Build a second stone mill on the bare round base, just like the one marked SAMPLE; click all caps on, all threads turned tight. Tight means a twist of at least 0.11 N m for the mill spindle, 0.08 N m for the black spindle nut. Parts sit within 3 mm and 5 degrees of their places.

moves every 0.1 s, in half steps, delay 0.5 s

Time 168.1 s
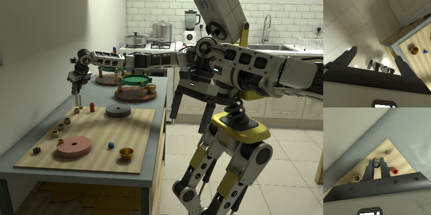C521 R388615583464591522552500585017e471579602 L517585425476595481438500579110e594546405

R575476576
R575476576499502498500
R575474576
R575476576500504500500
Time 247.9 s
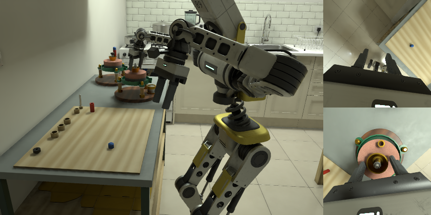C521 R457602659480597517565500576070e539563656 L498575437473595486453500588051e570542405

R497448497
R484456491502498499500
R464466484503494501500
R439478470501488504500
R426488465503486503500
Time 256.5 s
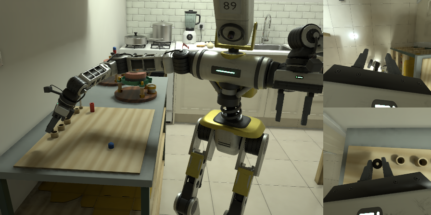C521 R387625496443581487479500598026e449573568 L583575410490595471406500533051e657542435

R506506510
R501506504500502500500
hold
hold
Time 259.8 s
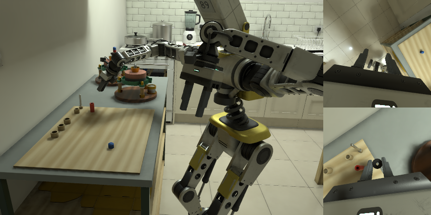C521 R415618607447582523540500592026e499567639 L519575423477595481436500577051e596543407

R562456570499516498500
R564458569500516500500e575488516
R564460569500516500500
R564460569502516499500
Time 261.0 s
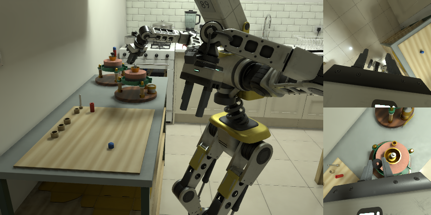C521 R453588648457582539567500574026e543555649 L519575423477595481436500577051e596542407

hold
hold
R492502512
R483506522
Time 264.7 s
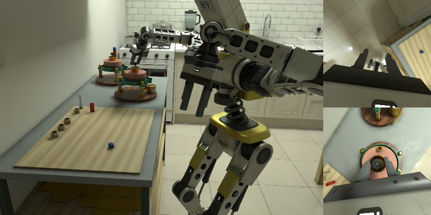C521 R457594660465587533567498575040e547556649 L519575423477595481436500577051e596542407

R502500499507410480500e446498500
R502500499510410481500
R503502501513410484500
R503502501516410487500
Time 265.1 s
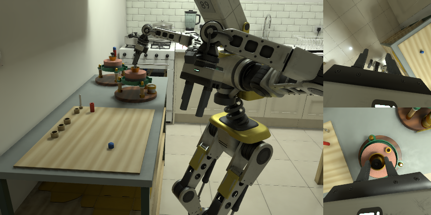C521 R457594659466594502506500600040e546559650 L519575423477595481436500577051e596542407

R503500501517410489500
R501500502519412493500
R500502500517412495500
R500502500510410498500
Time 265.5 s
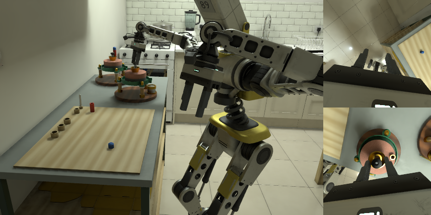C521 R457594659484598489442500581040e534559650 L519575423477595481436500577051e596543407

R500500500504410500500
R500500500501412502500
R500500500500412500500
R500500500500410500500
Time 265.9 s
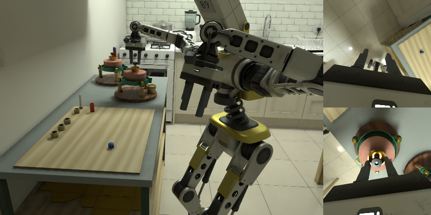C521 R458594659498600496404499527040e528557649 L519575423477595481436500577051e596542407

R500500500500416500460
R500500500500448500500
R500500500
hold
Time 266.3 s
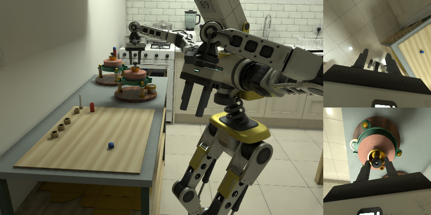C521 R458595659499600500408499461040e528556649 L519575423477595481436500577051e596542407

hold
hold
R500500500500542500500e498506501
R500500500500586500500e504488499
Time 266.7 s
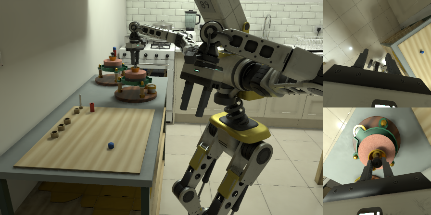C521 R458595659499600500443499418027e528556649 L519575423477595481436500577051e596542407

R500500500500602500500
R500500500500602500500
R500500500500602500500
R500500500500602500500
R498502501500602500500e496498500
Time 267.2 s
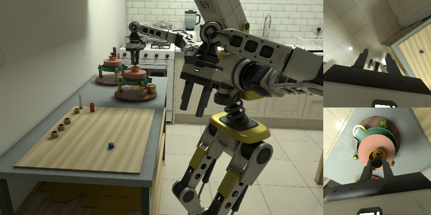C521 R458595659499600500434499425027e528556649 L519575423477595481436500577051e596542407

R498502501500602500500
R498502501500604500500
R498502501500604500500
R498502501500602500500e500502500
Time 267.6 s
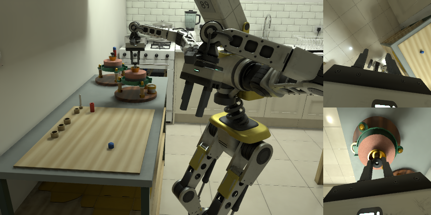C521 R458595659499600500400499502027e529552648 L519575423477595481436500577051e596542407

R498502501500602500500
R496502501500602500500
R496502501500602500500
R496502501501604502500
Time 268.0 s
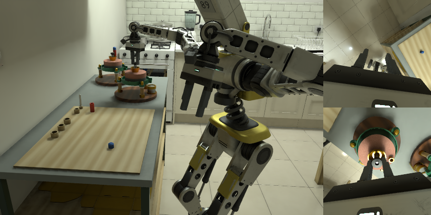C521 R458595659500600501423500564027e529551648 L519575423477595481436500577051e596542407

R496504501501604502500e502496499
R496504501500602500500
R497504503500602500500
R497504503501602502500
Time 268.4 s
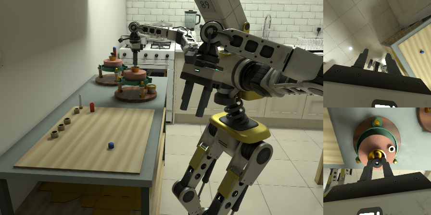C521 R458595659501600501489500599027e528550648 L519575423476595481436500577051e596542407

R497504503501604502500e502496499
R497504503500604500500
R497504503500602500500
R499504503502602499500e504496499
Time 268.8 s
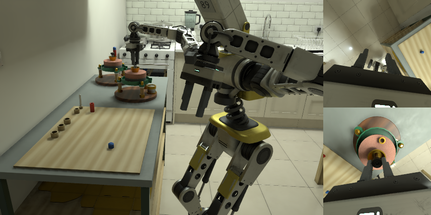C521 R458595659501600500569499572027e528548648 L519575423477595481436500577051e596542407

R499504503502602499500
R499506503500604500500
R500506504500604500500
R499506503502602499500
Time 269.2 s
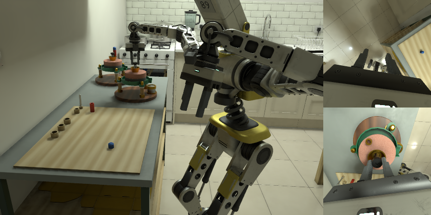C521 R458595659501600499599499513027e528547647 L519575423477595481436500577051e596543407

R499506503502596499500e501492497
R501506502500560500500
hold
hold
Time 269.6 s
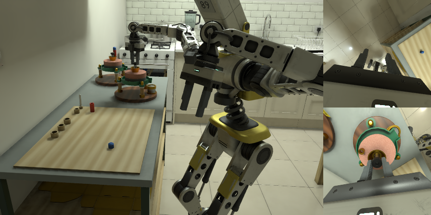C521 R458595659500600499580499440027e529545647 L519575423477595481436500577051e596542407

hold
R501506502500500500513
hold
hold
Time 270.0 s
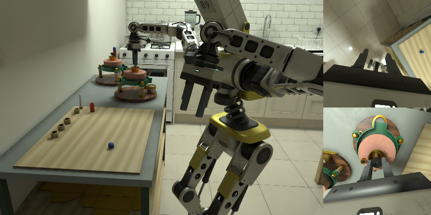C521 R458595659500600499528499404027e529543646 L519575423477595481436500577051e596542407

hold
R500498500500476500500
R500500500500434500500
R500500500500404500500
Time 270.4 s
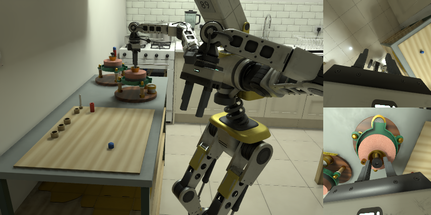C521 R458596659500600499527499404040e529543646 L519575423477595481436500577051e596543407

R500500500502396499500e500516504
R500500500502396499500
R500500500500394500500
R501500502500394500500
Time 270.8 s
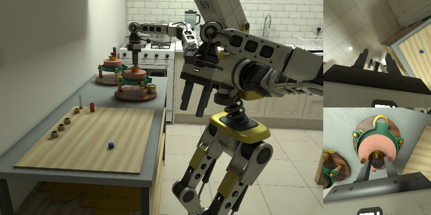C521 R458595659500600499540499408040e529543646 L519575423477595481436500577051e596542407

R500500500500396500500
R500500500500396500500e499512503
R500500500500396500500
R500500500500394500500
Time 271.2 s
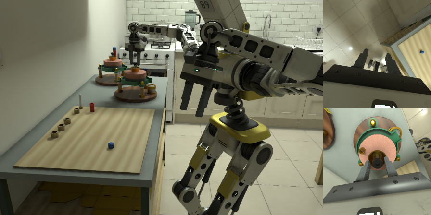C521 R458595659500600500593500463040e529546647 L519575423477595481436500577051e596542407

R500498500500394500500
R500498500500396500500e497512503
R499500498500396500500
R500502500500394500500
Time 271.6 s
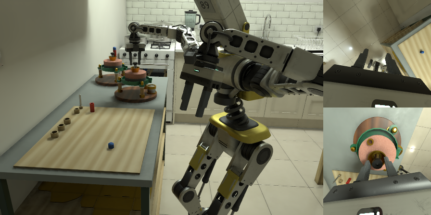C521 R458595659500600500592500540040e529548647 L519575423477595481436500577051e596543407

R500500500500394500500
R500498500500396500500
R500498500500396500500e501510502
R500500500500396500500
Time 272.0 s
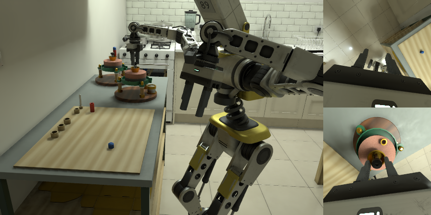C521 R458595659500600500536500593040e528550648 L519575423477595481436500577051e596543407

R498500501500394500500
R500500500500394500500
R500500500500396500500e501510502
R500500500500396500500
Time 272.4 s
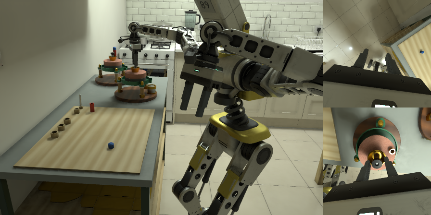C521 R458595659500600501459500591040e529550648 L519575423477595481436500577051e596543407

R500500500500394500500
R500500500500394500500
R500500500500396500500
R500500500500396500500e496510501
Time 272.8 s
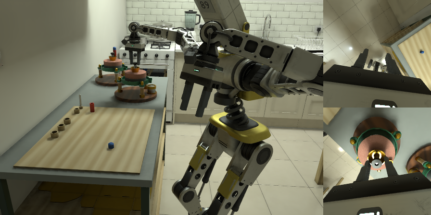C521 R458595659499600500406499535040e529552648 L519575423477595481436500577051e596543407

R500498500500396500500
R500500500500418500500
R500500500502460499500
hold
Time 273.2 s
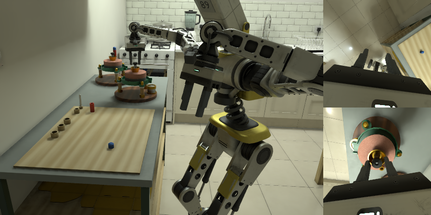C521 R458595659499600500409499458040e529553649 L519575423477595481436500577051e596542407

hold
R500500500499500498460
hold
hold
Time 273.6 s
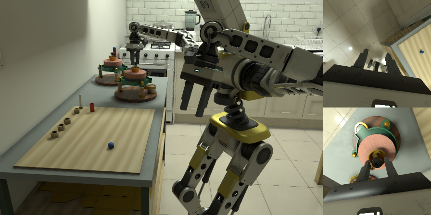C521 R458595659499600500454499411040e528554649 L519575423477595481436500577051e596542407

hold
R500500500500524500500
R500500500500566500500
R500500500500596500500e500500500
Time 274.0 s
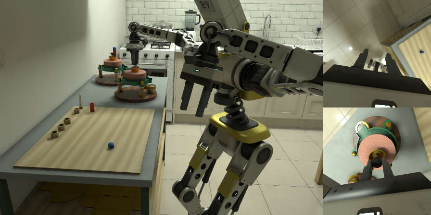C521 R458595659500600500455500411027e528554649 L519575423477595481436500577051e596542407

R500500500501606502500
R500500500501606502500
R500502500500606500500
R500502500500606500500e500500500
R498502501501606502500
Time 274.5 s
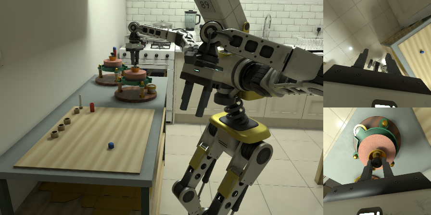C521 R458595659500600500436500423027e528553649 L519575423477595481436500577051e596542407

R497502499501606502500
R498502501501606502500
R498502501501604502500e498498501
R498502501500604500500
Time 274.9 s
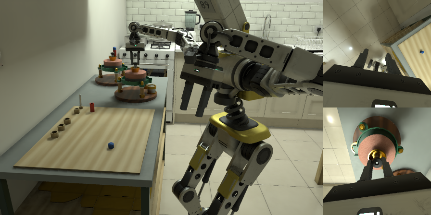C521 R458595659500600500400500492027e528552648 L519575423477595481436500577051e596542407

R498502501501606502500
R496502501503606501500
R496502501500606500500e497496499
R496502501500606500500
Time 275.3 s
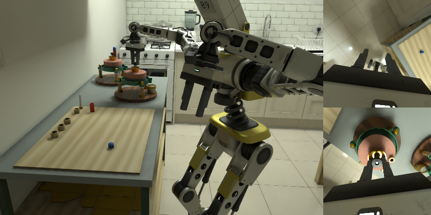C521 R458595659500600500432500573027e528551648 L519575423477595481436500577051e596543407

R496502501502606499500
R497502503502606499500e499494498
R497502503503606501500
R497502503502606499500
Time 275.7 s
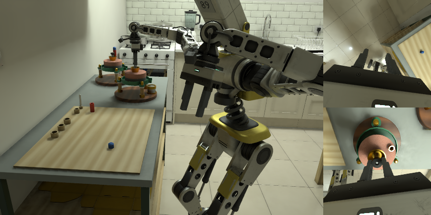C521 R458595659500600500494500600027e529550648 L519575423477595481436500577051e596542407

R497502503502606499500e499494498
R499504503502606499500
R499504503502606499500
R499504503502606499500
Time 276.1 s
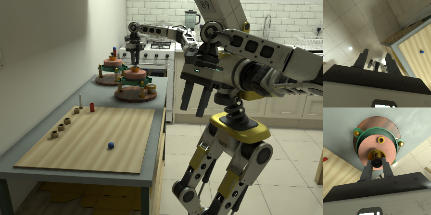C521 R458595659501600500574500567027e529548648 L519575423477595481436500577051e596543407

R500504504500606500500e499494498
R500504504500606500500
R499504503501606497500
R501504502499606498500e499492498
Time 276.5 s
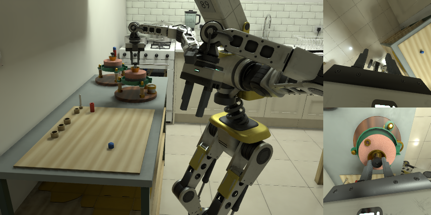C521 R458595659500600499600500504027e529547647 L519575423477595481436500577051e596542407

R501504502500584500500
R501504502500540500500
R501504502499510498500
hold
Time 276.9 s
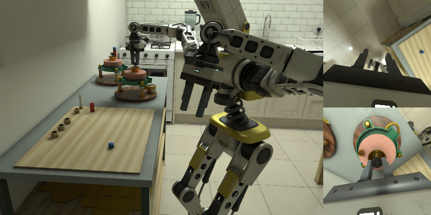C521 R458595659500600499572500431027e529545647 L519575423477595481436500577051e596543407

hold
R501504502500498500513
hold
hold
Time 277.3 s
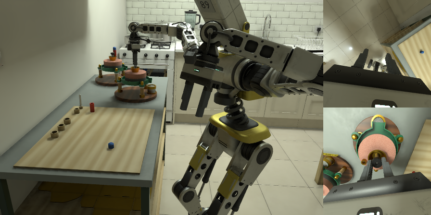C521 R458595659500600500523500403027e529543646 L519575423477595481436500577051e596542407

hold
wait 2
R500500500500476500500
R502498499500434500500
R500500500500404500500
